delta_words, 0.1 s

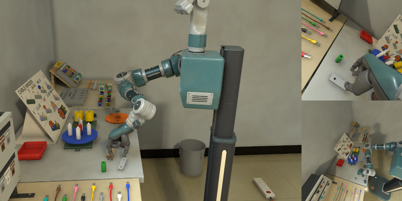R -119 584 1016, 0 100 -3, -100 0 7, 21, tips 15 21 124, 15 72 125, 7 43 74, -10 40 66, -22 39 60. Base. Camera 1456, 1 32 95, 100 -3 0

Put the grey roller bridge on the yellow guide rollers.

R right 17 down 14 near 8 tipaway 2 cw 3 close 1t499500500i500499500m500500500r500500500l500500500 B500500500
